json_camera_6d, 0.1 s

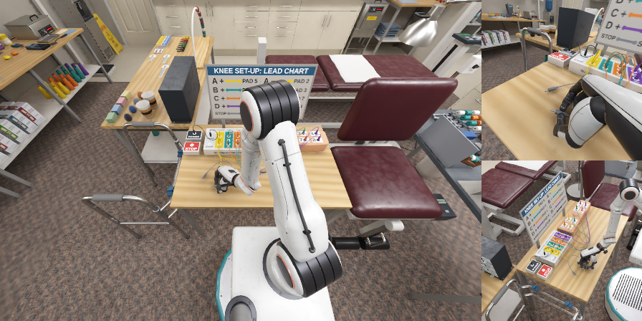R -131 141 947, -44 61 66, -26 -79 55, 0, tips 25 53 153, 27 79 156, 9 62 93, -14 58 84, -30 58 76. Base. Head 0 54. Camera 858, 0 -58 -81
{"arm": {"position": [-0.131, 0.141, 0.947], "rotation": [-0.862, -0.071, -0.502, -0.258, -0.791, 0.554], "gripper": 0.000, "thumb": [0.025, 0.053, 0.153], "index": [0.027, 0.079, 0.156], "middle": [0.009, 0.062, 0.093], "ring": [-0.014, 0.058, 0.084], "little": [-0.030, 0.058, 0.076]}, "base": [0.000, 0.000, 0.000], "head": [0.001, 0.951]}

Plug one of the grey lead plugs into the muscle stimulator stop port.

{"arm": {"position": [-0.131, 0.122, 0.923], "rotation": [-0.877, -0.024, -0.481, -0.275, -0.795, 0.541], "gripper": 0.000, "thumb": [0.026, 0.067, 0.147], "index": [0.029, 0.066, 0.149], "middle": [0.009, 0.063, 0.091], "ring": [-0.015, 0.059, 0.082], "little": [-0.030, 0.059, 0.073]}, "base": [0.000, 0.000, 0.000], "head": [0.000, 0.951]}
